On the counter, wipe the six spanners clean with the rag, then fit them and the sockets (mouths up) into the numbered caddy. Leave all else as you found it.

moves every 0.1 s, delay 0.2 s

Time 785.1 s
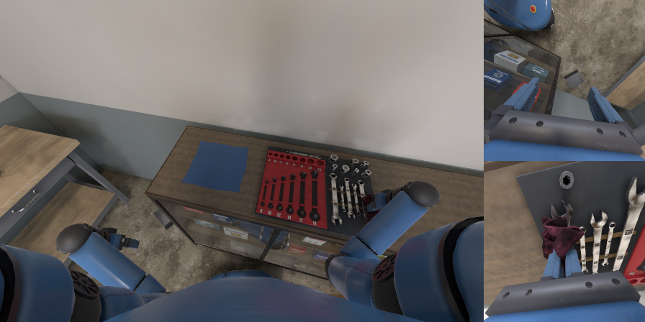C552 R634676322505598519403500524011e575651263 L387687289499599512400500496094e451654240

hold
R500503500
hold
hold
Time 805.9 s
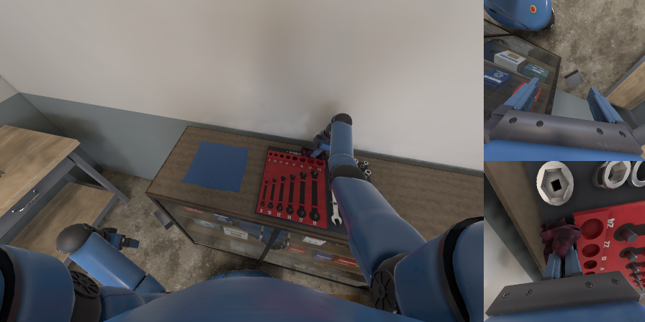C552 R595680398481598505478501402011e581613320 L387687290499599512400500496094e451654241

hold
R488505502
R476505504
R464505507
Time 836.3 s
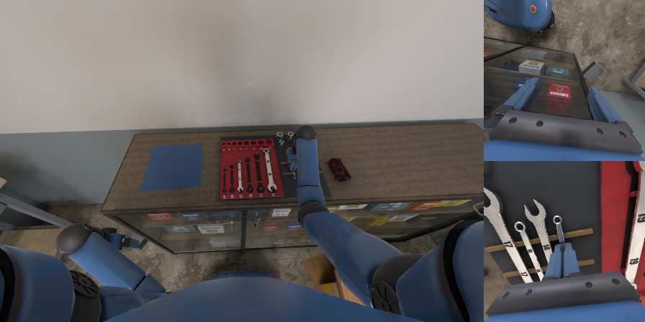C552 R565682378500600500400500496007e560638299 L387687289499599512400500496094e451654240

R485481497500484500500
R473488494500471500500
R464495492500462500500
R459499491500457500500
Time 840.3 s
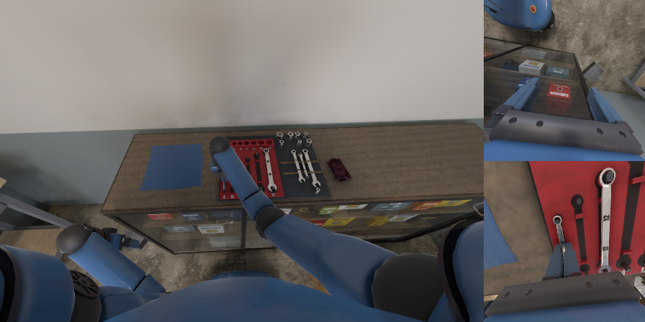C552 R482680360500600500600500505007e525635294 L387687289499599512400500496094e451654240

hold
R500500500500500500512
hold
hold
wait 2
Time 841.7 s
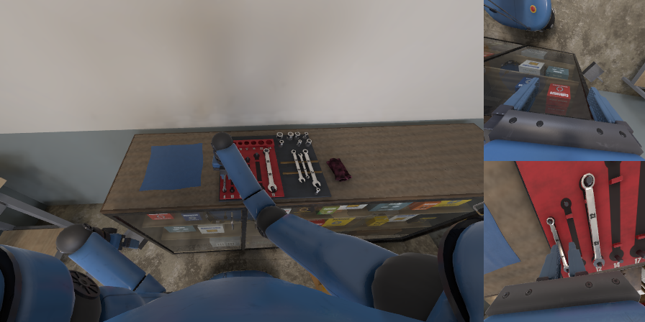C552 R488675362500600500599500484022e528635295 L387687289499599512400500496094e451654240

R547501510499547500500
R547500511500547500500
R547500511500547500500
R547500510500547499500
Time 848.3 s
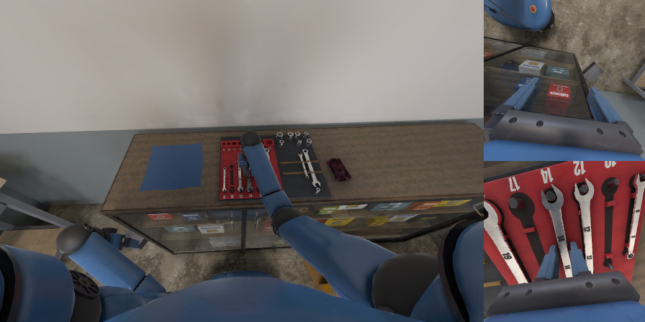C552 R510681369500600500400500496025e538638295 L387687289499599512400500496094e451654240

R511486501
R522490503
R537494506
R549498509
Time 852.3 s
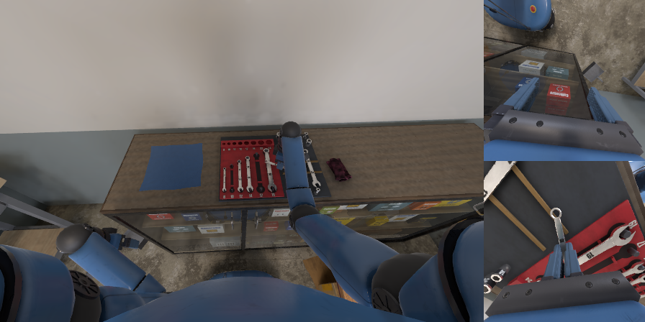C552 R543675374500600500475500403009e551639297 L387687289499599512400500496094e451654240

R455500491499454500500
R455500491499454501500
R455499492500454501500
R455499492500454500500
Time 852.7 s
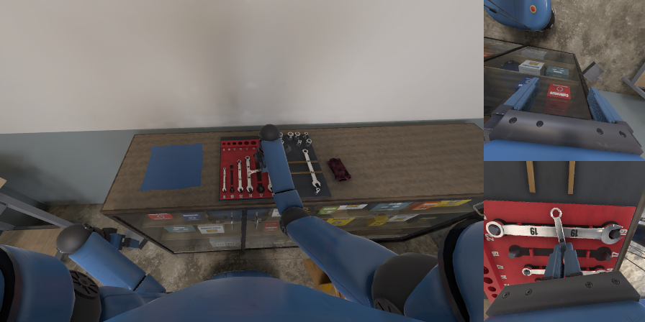C552 R523675370500600500544499410009e543639296 L387687289499599512400500496094e451654240

R455500491500454500500
R455500491500455501500
R457500491500457501500
R462501492500461500500
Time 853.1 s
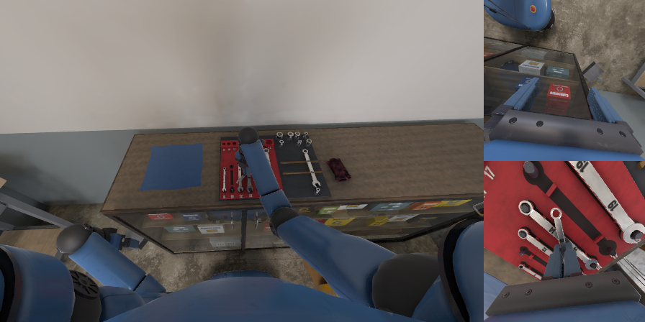C552 R503675366501600500591499459009e534637295 L387687289499599512400500496094e451654240

R472504495500472500500
R484507497500483501500
R493505499500492501500
R499501499
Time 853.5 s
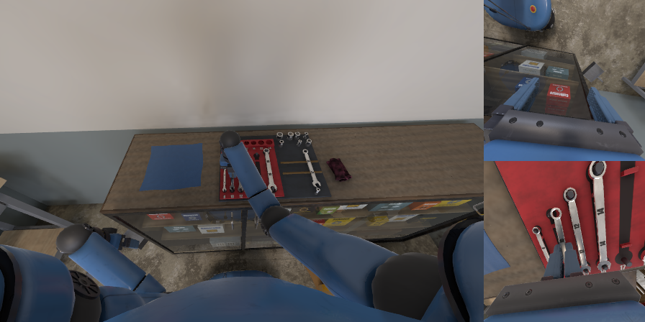C552 R491677363500600500600500503009e529636295 L387687289499599512400500496094e451654240

hold
hold
hold
R500501500
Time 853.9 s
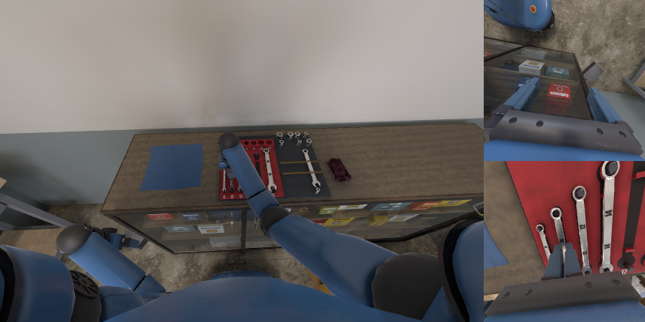C552 R490677363500600500600500504009e529636295 L387687289499599512400500496094e451654240

R500502500
R500503500
R500503499
R500504499
R500504500
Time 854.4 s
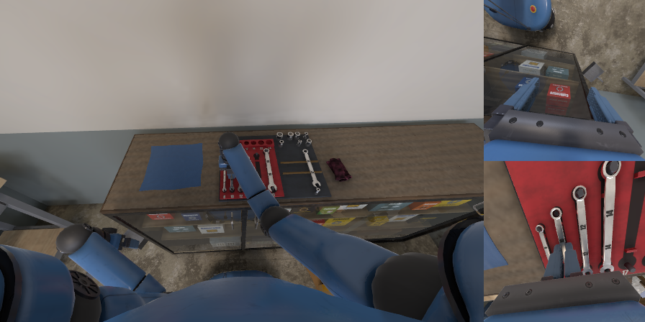C552 R490678363500600500600500504009e529636295 L387687289499599512400500496094e451654240

R500505500
R500504500
hold
R500501500
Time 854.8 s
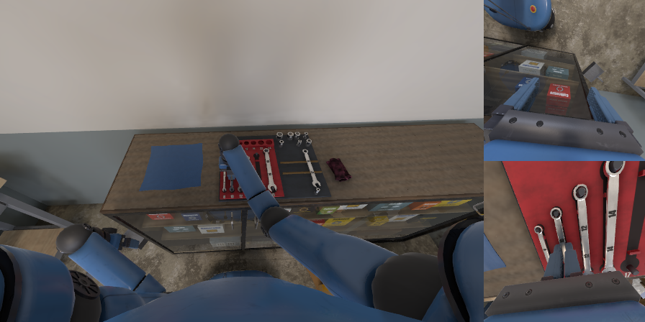C552 R490680363500600500600500504009e529636295 L387687289499599512400500496094e451654240

hold
hold
R500500500
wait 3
R500500500500500500512
hold
hold
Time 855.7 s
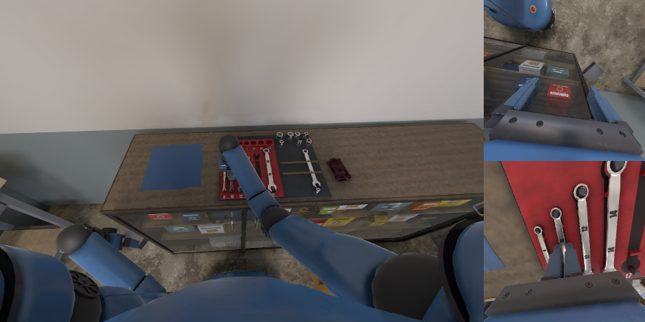C552 R490680363500600500600500504009e529636295 L387687289499599512400500496094e451654240

hold
hold
hold
R500497500
R501490499
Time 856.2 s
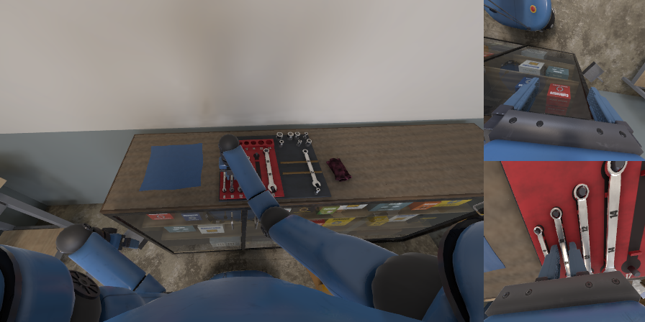C552 R490681363500600500600500504021e529636295 L387687289499599512400500496094e451654240

R505486500500504500507
R514487502500512500500
R525491504500523500500
R538496506500535500500
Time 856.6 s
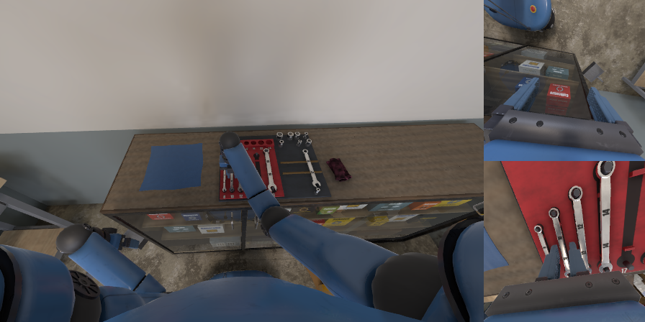C552 R493676364500600500600500496021e530636295 L387687289499599512400500496094e451654240

R547499507500543500500
R551500508500546500500
R552500508500547500500
R551500508500547500500
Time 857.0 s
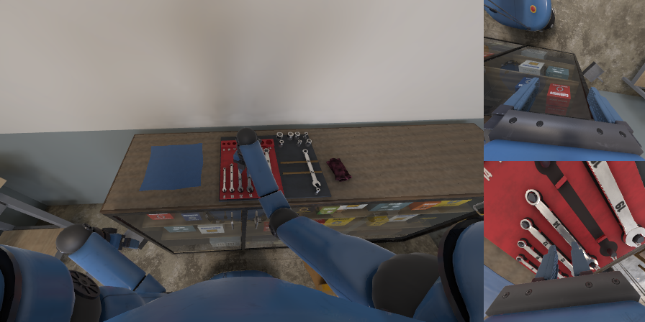C552 R512675367500600500580500440028e538639295 L387687289499599512400500496094e451654240

R550500508500547499500
R550500508499548499500
R550499508500547500500
R551499508500547500500
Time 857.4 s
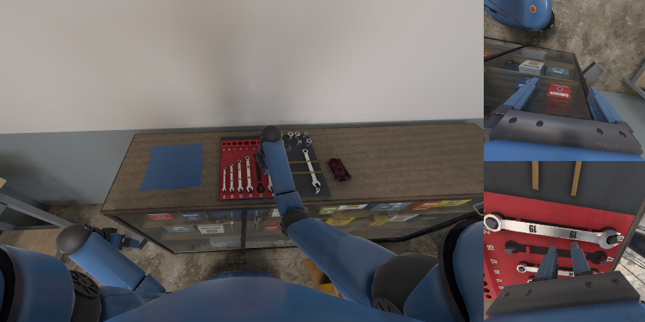C552 R534675370500600500519500402028e547640295 L387687289499599512400500496094e451654240

R551500508500547499500
R551500508500547499500
R551500508500547500500
R550499508500547500500
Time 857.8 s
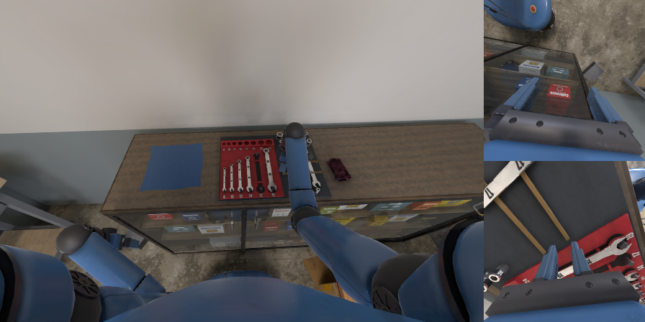C552 R557675374500600500450500414028e556639297 L387687289499599512400500496094e451654240

R550499508500547499500
R548500507500545499500
R542502507500539500500
R530505504500528500500
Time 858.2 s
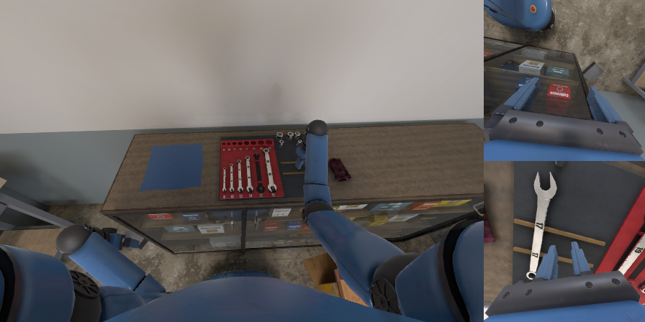C552 R579675377500600500406500467028e565636301 L387687289499599512400500496094e451654240

R517506502501516499500
R507504501500507499500
hold
R499499500
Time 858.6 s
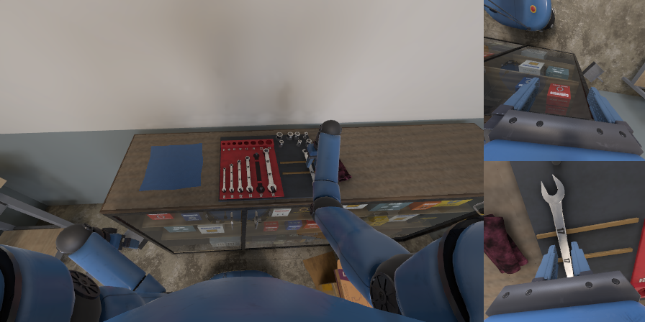C552 R588677379500600500400500496028e569634303 L387687289499599512400500496094e451654240

hold
hold
R500505500
R500511500
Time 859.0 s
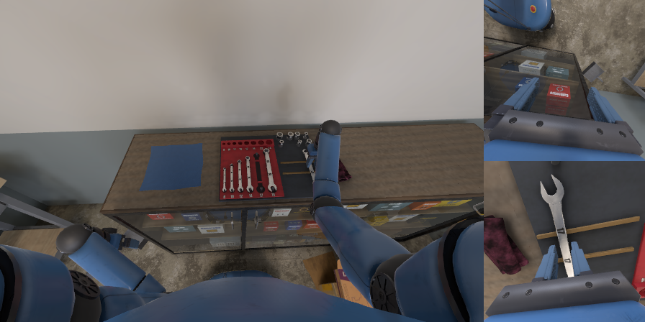C552 R588677379500600500400500496028e569634303 L387687289499599512400500496094e451654240

R500513500
R500510500501500500472
R499506500
hold
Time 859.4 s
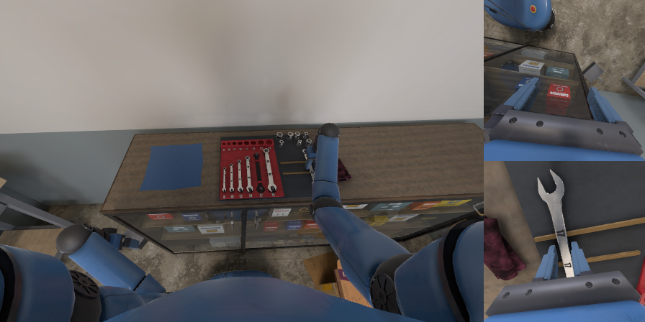C552 R588682379500600500400500496028e569635302 L387687289499599512400500496094e451654240

hold
hold
hold
R500498500
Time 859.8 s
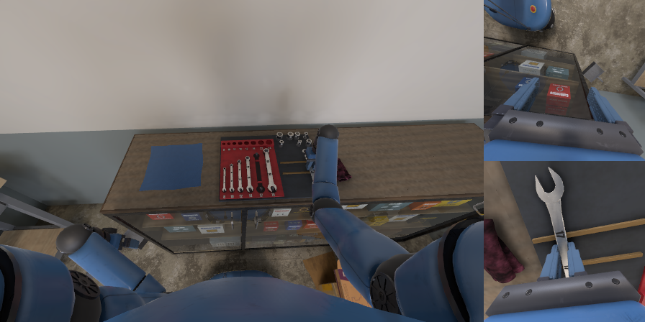C552 R588682379500600500400500496017e569635302 L387687289499599512400500496094e451654240

R500488499
R496478499
R481480498
R463488496
R450495495
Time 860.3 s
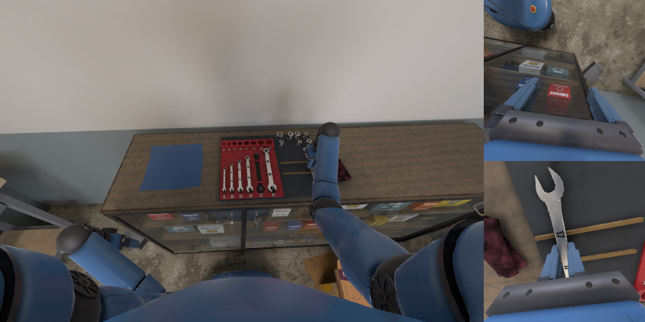C552 R586677379500600501400500496017e567635302 L387687289499599512400500496094e451654240

R443497495
R441499494
R442499494
R442500493
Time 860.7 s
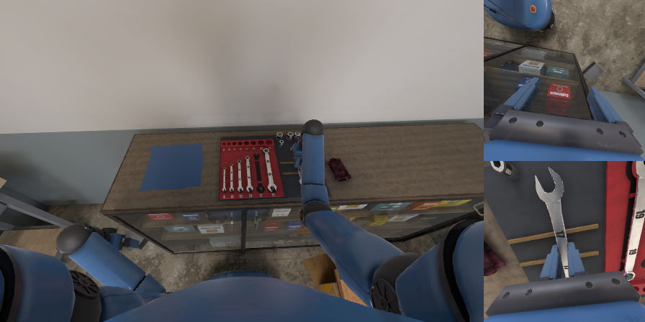C552 R564675377501600501400501496017e558638299 L387687289499599512400500496094e451654240

R442500494
R443499494
R447499495
R460502496
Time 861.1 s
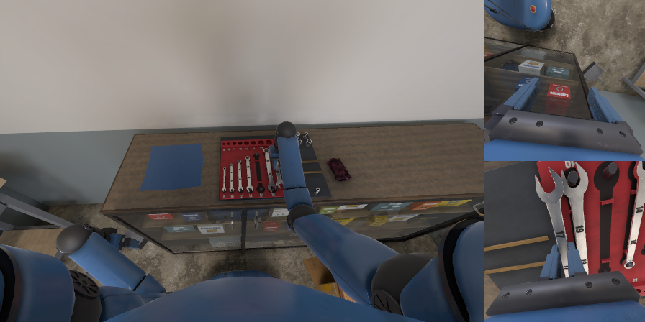C552 R538675374501600500400501496017e547638298 L387687289499599512400500496094e451654240

R476505497
R489504499
hold
hold
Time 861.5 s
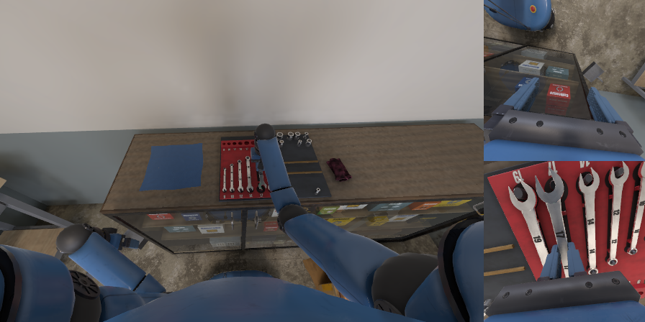C552 R523676372501600500400501496017e543638297 L387687289499599512400500496094e451654240

R501499499
hold
R500500499499500500500
R500501499
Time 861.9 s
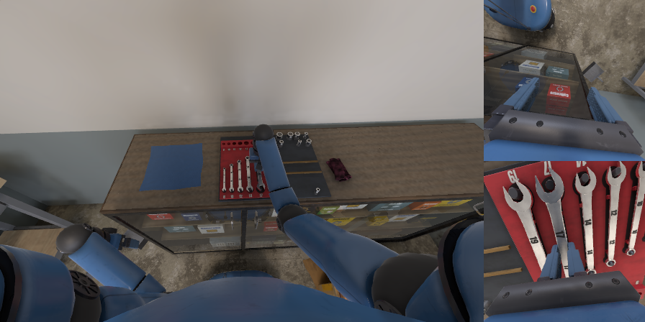C552 R522676372500600500400500496017e542638297 L387687289499599512400500496094e451654240

R500503500
R500505500
R500505500
R500504500
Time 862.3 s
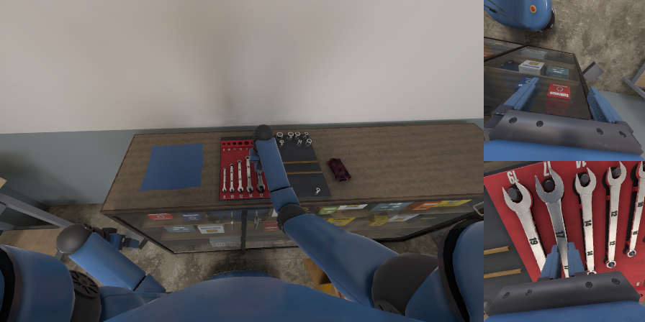C552 R522678372500600500400500496017e542638297 L387687289499599512400500496094e451654240

R500505499
R500505499
hold
hold
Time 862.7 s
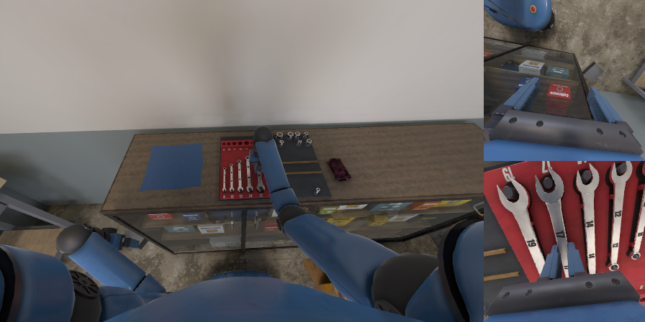C552 R522680372500600500400500496017e543638297 L387687289499599512400500496094e451654240

R500500500500500501511
hold
hold
hold
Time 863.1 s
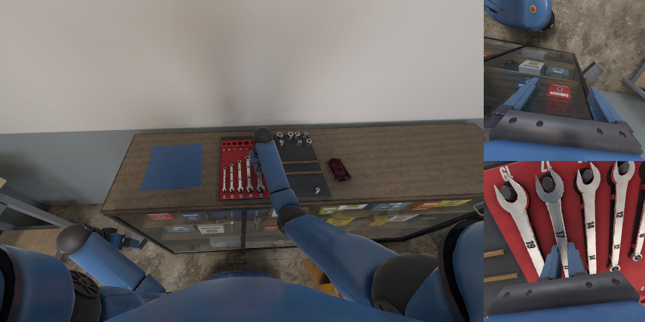C552 R522681372499600500400499496017e543639297 L387687289499599512400500496094e451654240

hold
hold
R500499500
R500492500
R502485499
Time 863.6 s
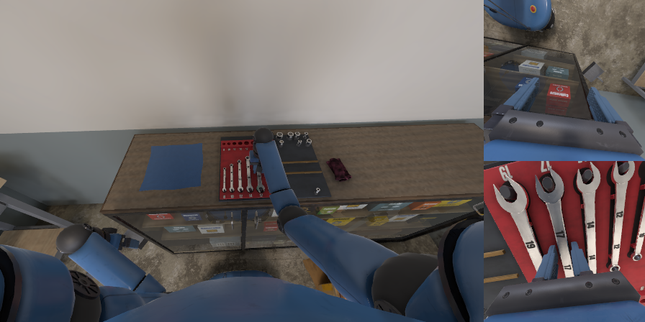C552 R522681372499600500400499496028e543638297 L387687289499599512400500496094e451654240

R510485495502500500497
R521488490505500500500
R535491484509500500500
R546493478512500500500
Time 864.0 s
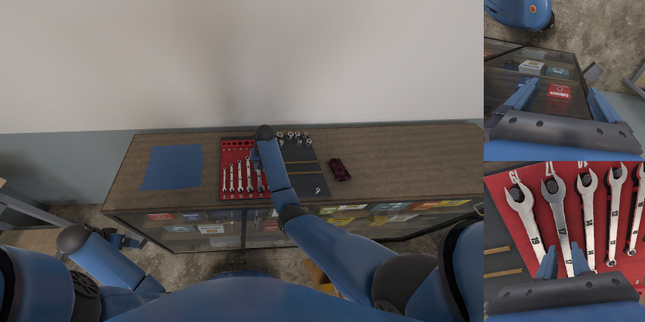C552 R526675371499600502400499496028e545641294 L387687289499599512400500496094e451654240

R551495475514500500500
R552495476514500500500
R552494476514500500500
R551494476514500500500
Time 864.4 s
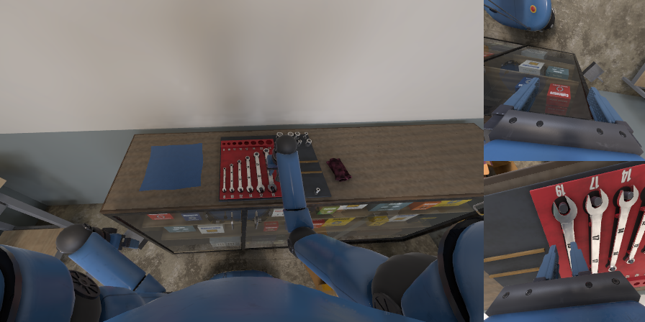C552 R545672362499598521400499495025e554650275 L387687289499599512400500496094e451654240

R551494476513500500500
R551494477513500500500
R549494477513501500500
R545496478512501500500
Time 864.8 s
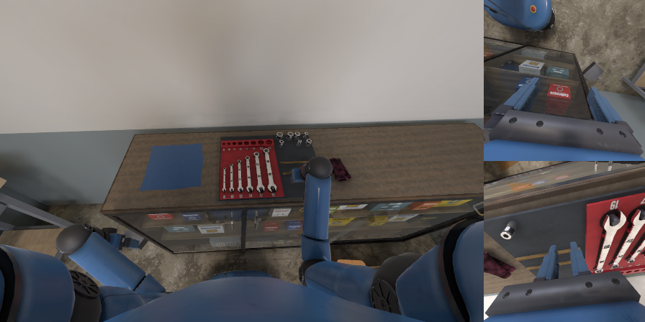C552 R568669351498591541400500495025e557654255 L387687289499599512400500496094e451654240

R533501485509500500500
R519505492506500500500
R508505497
hold
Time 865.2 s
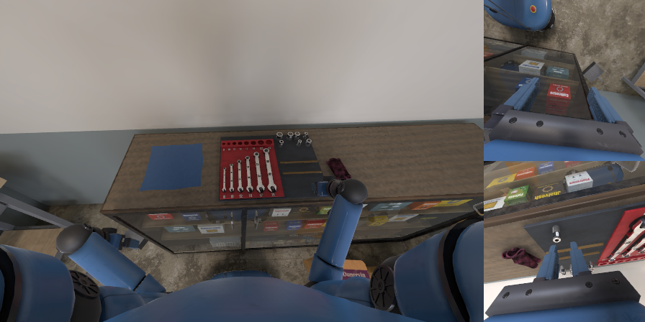C552 R585669344497583555400499495025e554654246 L387687289499599512400500496094e451654241

hold
hold
R500508500
R500517500
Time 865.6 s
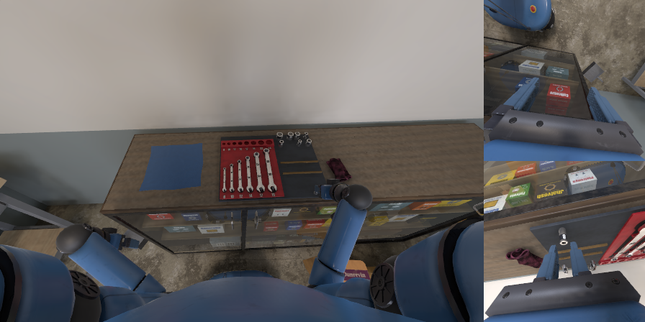C552 R586670343497583556400500495025e554654245 L387687289499599512400500496094e451654240

R500519499
R500515500500500500475
R500509500
hold
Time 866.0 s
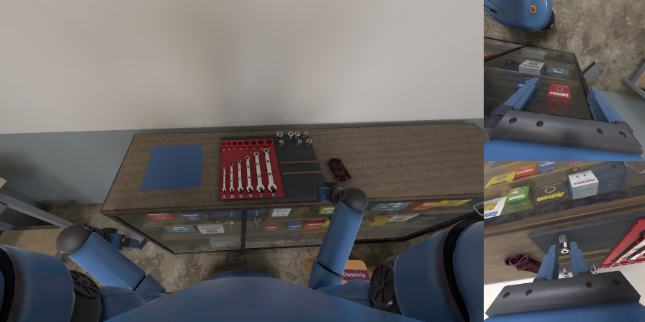C552 R586676343497583556400500496025e553654243 L387687289499599512400500496094e451654240

hold
hold
hold
R500497500
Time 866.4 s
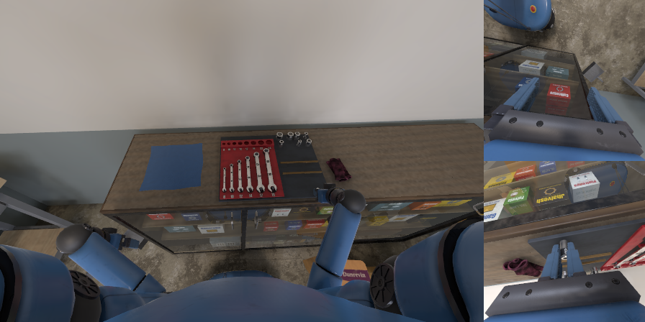C552 R586678343497583556400500495015e553654242 L387687289499599512400500496094e451654240

R500488500
R498478501
R491476506
R481479512501500500500
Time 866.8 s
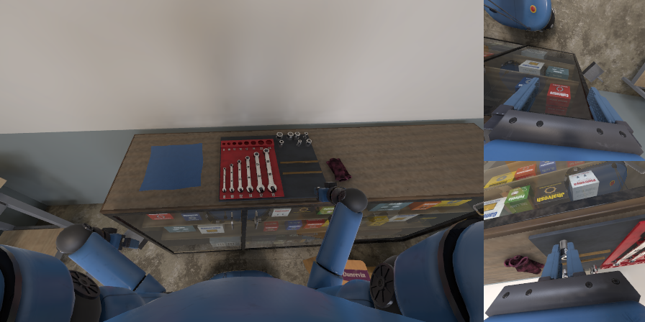C552 R586673343497583556400500496015e554654244 L387687289499599512400500496094e451654240

R468488521502500500500
R456496529503500500500
R451499533503500500500
R450500533503500501500
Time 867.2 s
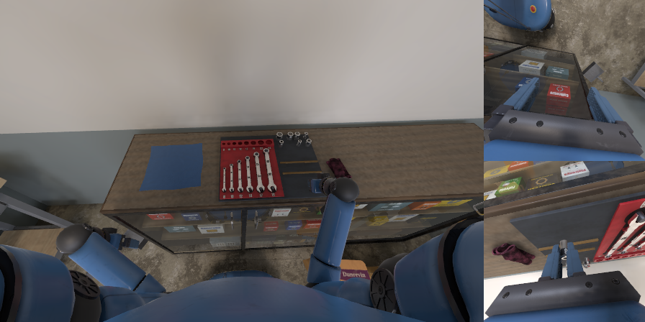C552 R573667352498581558400500496015e556654248 L387687289499599512400500496094e451654240

R450500533503499501500
R450500532503499501500
R451499532503500500500
R451499533503500500500
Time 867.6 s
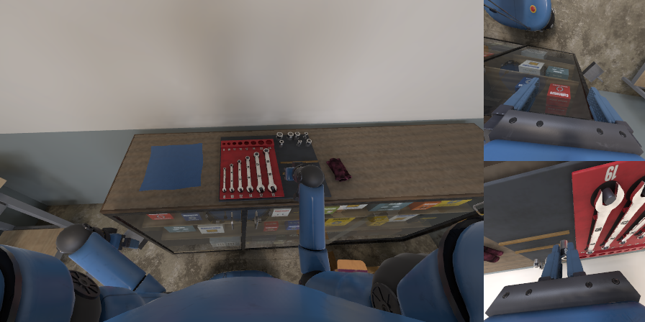C552 R551667366497579562400500496015e555654257 L387687289499599512400500496094e451654240

R450499533503500501500
R450500532503500501500
R451500532503499500500
R451499533503499500500
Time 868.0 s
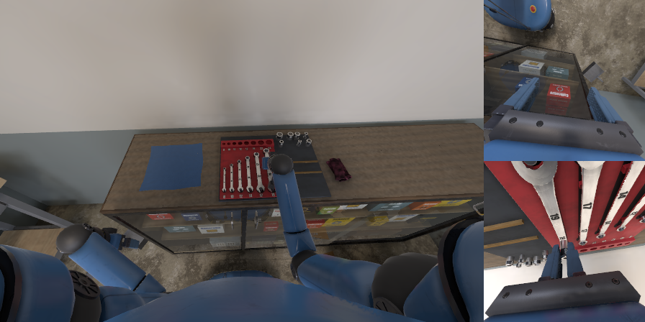C552 R529667381497576565400500496015e550651270 L387687289499599512400500496094e451654240

R451499533
R451499533502500501500
R451499533503500501500
R451500532503500500500
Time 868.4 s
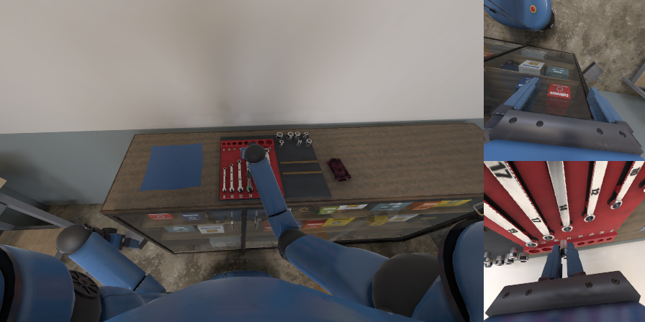C552 R507667395497574567400500496015e539645285 L387687289499599512400500496094e451654240

R451499532503500500500
R454500531503500500500
R463503525
R474507518501499501500
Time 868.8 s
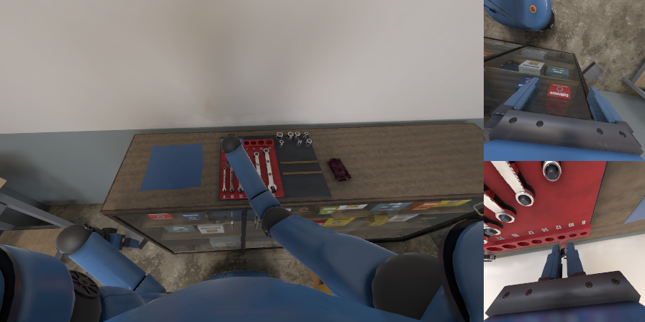C552 R485667409498571571400500496015e527633298 L387687289499599512400500496094e451654240

R487511510
R496513504501500500500
R500509501
R501503500
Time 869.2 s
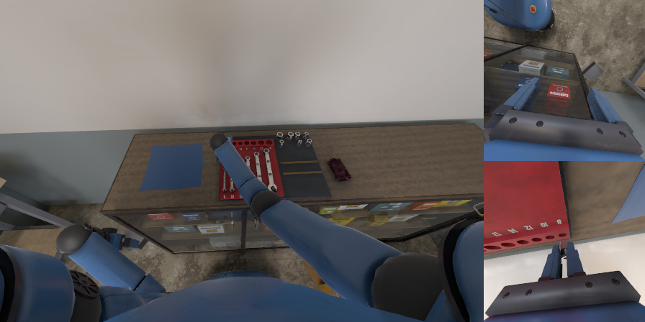C552 R478671414497570572400500496015e521626304 L387687289499599512400500496094e451654240

hold
hold
hold
hold
hold
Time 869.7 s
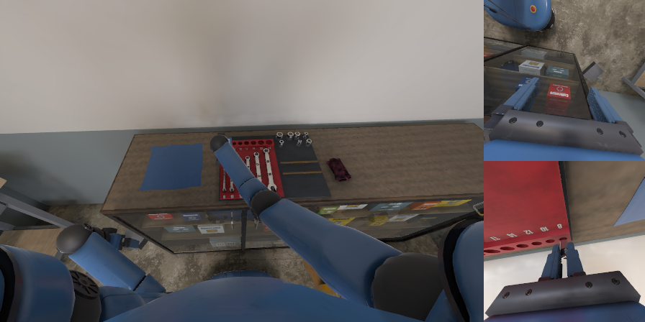C552 R478672414497570572400500496015e521625304 L387687289499599512400500496094e451654240

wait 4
R500501500
R500503500
R500503500
R500502499
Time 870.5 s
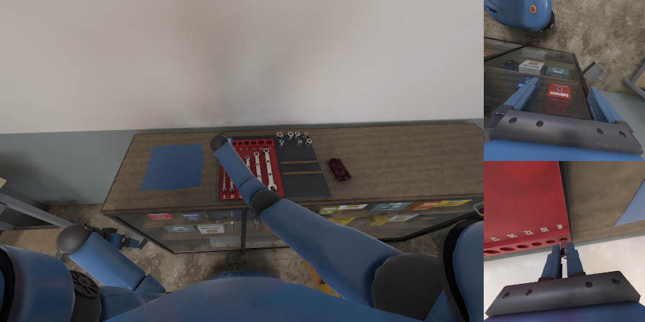C552 R478673414497570572400500496015e521625304 L387687289499599512400500496094e451654240

R500501498498500500500
R500501500492500500500
R500501502488500500500
R500503503488500499500
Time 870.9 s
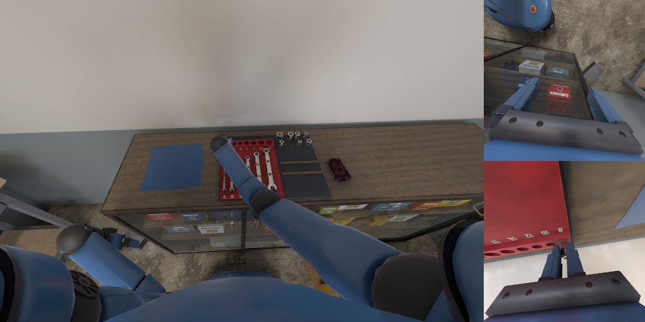C552 R478674414497573568400500496015e520623306 L387687289499599512400500496094e451654240

R500504502489500499500
R500503501
R501503500
hold
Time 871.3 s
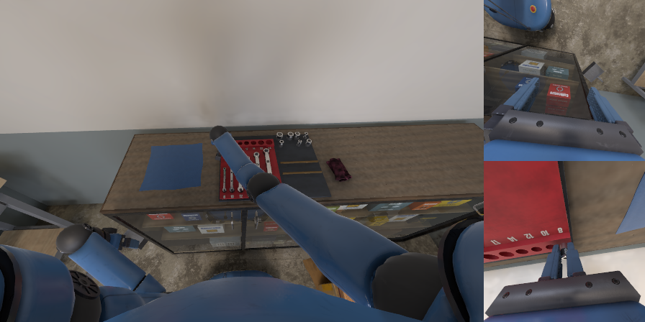C552 R478675415498583556400500496015e518613313 L387687289499599512400500496094e451654240

hold
hold
R500500500500500500510
R500500500500500500506
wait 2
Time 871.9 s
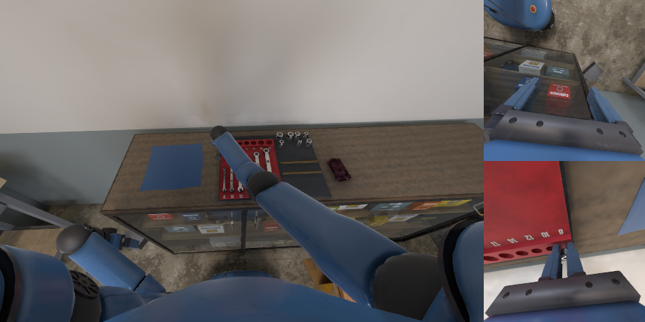C552 R478676415498582557400500496015e518613313 L387687289499599512400500496094e451654240

hold
hold
R500497499
R500486499
R503478500500500500507
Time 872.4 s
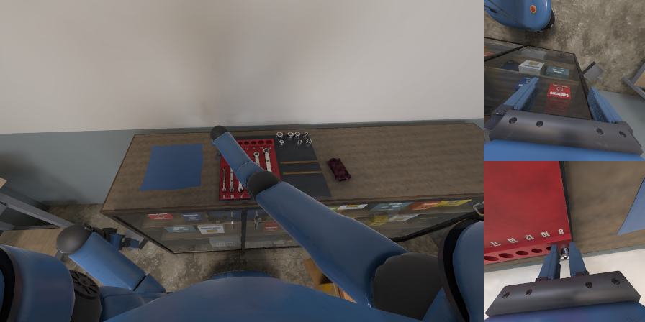C552 R478676415498582557400500496021e518614313 L387687289499599512400500496094e451654240

R512479500
R526486500
R544494500
R557498501
